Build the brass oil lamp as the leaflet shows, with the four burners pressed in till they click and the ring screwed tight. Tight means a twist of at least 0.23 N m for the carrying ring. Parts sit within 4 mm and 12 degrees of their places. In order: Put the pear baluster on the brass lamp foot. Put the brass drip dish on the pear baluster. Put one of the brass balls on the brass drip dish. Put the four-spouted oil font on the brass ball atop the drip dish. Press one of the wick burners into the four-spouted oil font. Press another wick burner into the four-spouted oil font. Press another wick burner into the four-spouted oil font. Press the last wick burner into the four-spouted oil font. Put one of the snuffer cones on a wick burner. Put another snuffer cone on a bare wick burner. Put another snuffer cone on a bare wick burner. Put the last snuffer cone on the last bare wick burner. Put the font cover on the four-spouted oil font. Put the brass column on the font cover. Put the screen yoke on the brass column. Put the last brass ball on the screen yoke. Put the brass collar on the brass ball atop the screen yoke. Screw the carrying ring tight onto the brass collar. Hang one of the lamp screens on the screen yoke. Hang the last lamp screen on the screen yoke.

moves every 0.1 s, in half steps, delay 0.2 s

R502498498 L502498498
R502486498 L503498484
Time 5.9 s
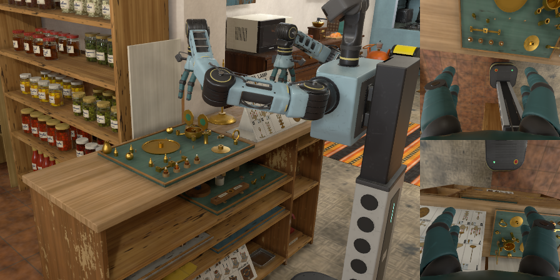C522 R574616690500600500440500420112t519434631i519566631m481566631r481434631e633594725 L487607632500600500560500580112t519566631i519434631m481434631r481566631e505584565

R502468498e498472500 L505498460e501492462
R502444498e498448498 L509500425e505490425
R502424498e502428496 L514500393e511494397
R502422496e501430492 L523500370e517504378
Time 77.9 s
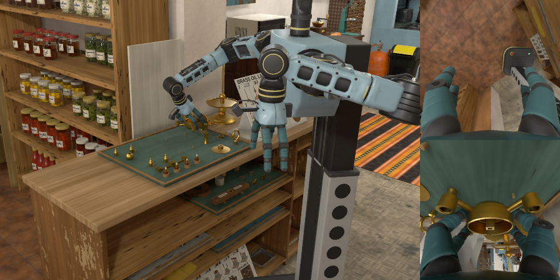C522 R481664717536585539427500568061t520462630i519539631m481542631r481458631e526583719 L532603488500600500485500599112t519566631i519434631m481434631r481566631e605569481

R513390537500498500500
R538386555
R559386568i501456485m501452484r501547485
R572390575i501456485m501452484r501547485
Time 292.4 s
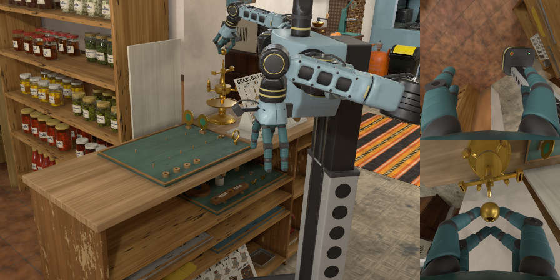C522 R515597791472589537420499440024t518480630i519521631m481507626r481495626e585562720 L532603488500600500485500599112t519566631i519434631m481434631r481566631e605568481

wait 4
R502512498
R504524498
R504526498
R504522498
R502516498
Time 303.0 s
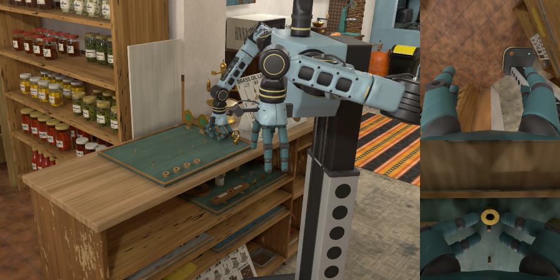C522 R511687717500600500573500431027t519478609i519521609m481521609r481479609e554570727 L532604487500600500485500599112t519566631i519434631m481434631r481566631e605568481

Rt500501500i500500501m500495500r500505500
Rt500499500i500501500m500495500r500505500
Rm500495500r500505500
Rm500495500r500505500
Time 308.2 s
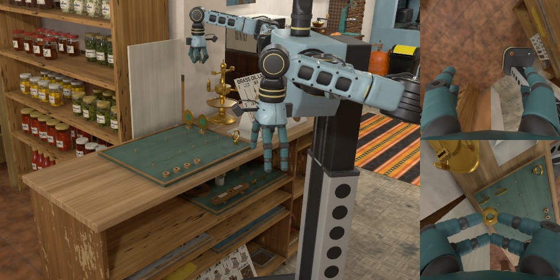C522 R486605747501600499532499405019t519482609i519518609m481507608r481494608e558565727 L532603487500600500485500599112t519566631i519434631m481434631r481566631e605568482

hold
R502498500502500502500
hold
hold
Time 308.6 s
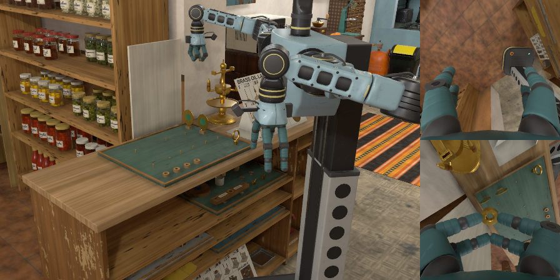C522 R486605747501600500532499405019t519482609i519517608m481507608r481494608e558565727 L532603487500600500485500599112t519566631i519434631m481434631r481566631e605568482

R502498498500500500500
hold
B499500500
B492497500
R502500500 B480491500
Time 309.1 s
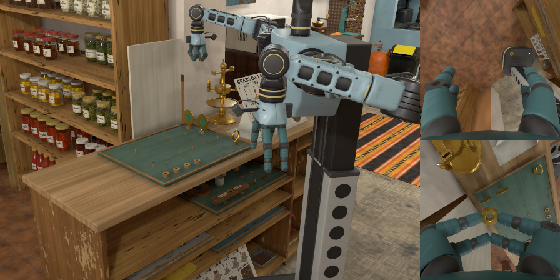C522 R486605747500600500532500405019t519482609i519517608m481507608r481494608e558565727 L532603487500600500485500599112t519566631i519434631m481434631r481566631e605568482

B466485499
B454481499
B447478499
B445477499
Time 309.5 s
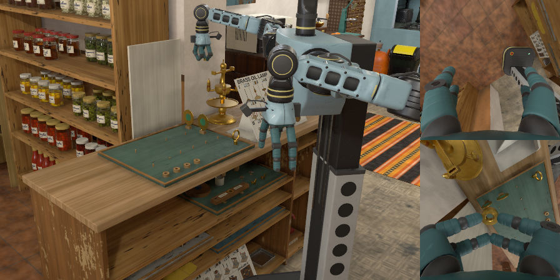C522 R494605752501600501532500405019t519482609i519517608m481507608r481494608e565565732 L540604492501600500486500599112t519566631i519434631m481434631r481566631e613568486

B448478499
B455481499
B466485499
B480491499
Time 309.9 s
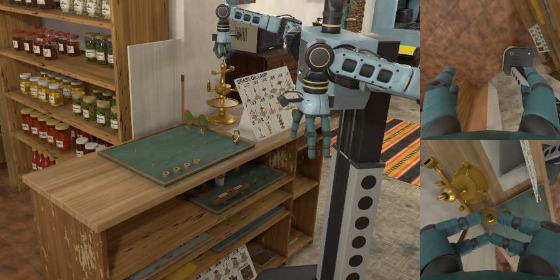C522 R519605767500600500532500405019t519482609i519517608m481507608r481494608e590565747 L564603507500600500486500599112t519566631i519434631m481434631r481566631e636568501

hold
hold
hold
hold
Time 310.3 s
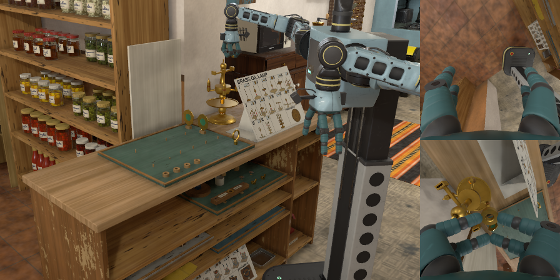C522 R524605770500600500532500405019t519482609i519517608m481507608r481494608e595565750 L569603510500600500486500599112t519566631i519434631m481434631r481566631e641568504

hold
hold
hold
hold
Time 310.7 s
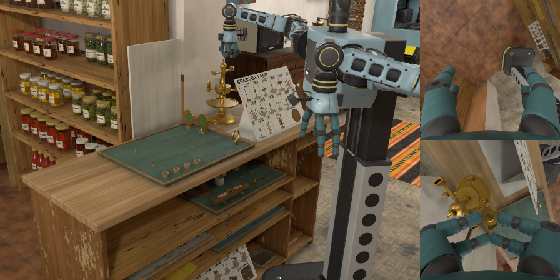C522 R523605770500600500532500405019t519482609i519517608m481507608r481494608e595565749 L567604510500600500486500599112t519566631i519434631m481434631r481566631e641568503

hold
R492496507500504500500
R485492517500508500500
R470486532500516500500
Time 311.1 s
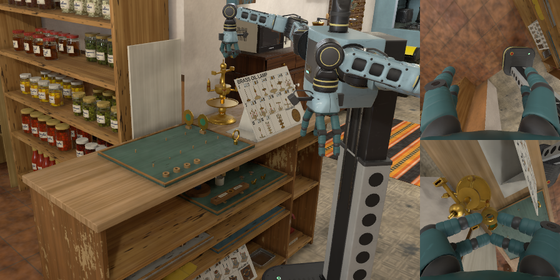C522 R523605770500600500531500405019t519482609i519517608m481507608r481494608e595565750 L567604510500600500486500599112t519566631i519434631m481434631r481566631e641568503

R459484543500522500500
R453486550500526500500
R455488549500526498500
R467494541500520500500
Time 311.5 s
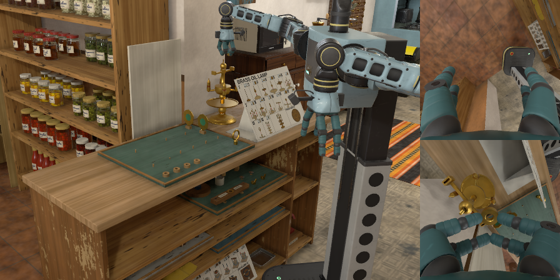C522 R517603776501600499521499402019t519482609i519517608m481507608r481494608e586566749 L567603510500600500486500599112t519566631i519434631m481434631r481566631e641568503

R480500530500514500500
R491502519502508500500
hold
hold
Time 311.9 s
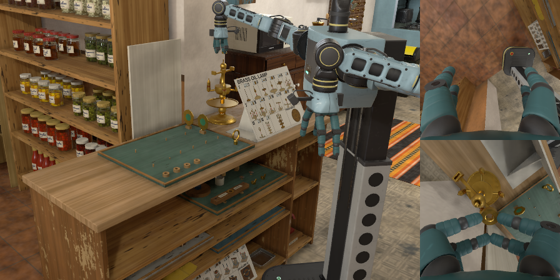C522 R513602782501600498512498401019t519482609i519517608m481507608r481494608e578567748 L567603510500600500486500599112t519566631i519434631m481434631r481566631e641568503

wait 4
R504498500
hold
R504498500
hold
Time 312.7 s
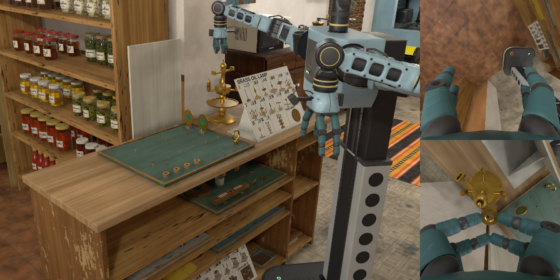C522 R513602782501600499511499401019t519482609i519517608m481507608r481494608e577567748 L567603510500600500486500599112t519566631i519434631m481434631r481566631e641568503

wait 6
R503510512502500502500
R502522522
R502528528504500502500
R500528526504500502500
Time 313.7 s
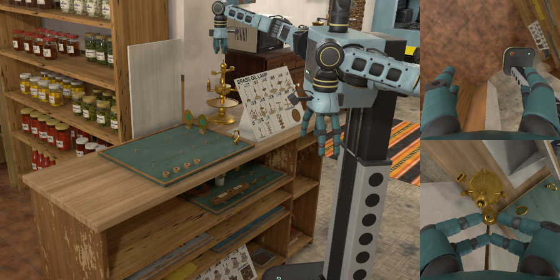C522 R513604784501600500511499401019t519482609i519517608m481507608r481494608e577567748 L567604510500600500486500599112t519566631i519434631m481434631r481566631e641568503

R501520518
R501514510
R502510502
R502508500
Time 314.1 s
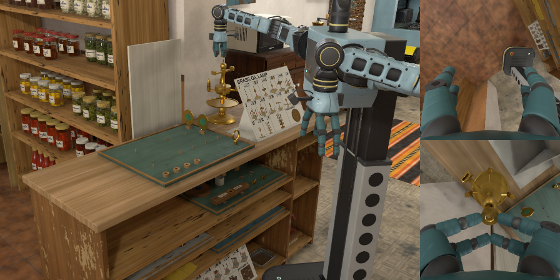C522 R512608787500600501511501401019t519482609i519517608m481507608r481494608e577567748 L567603510500600500486500599112t519566631i519434631m481434631r481566631e641568503

R502510498
R502512500
R504520500
R504524500
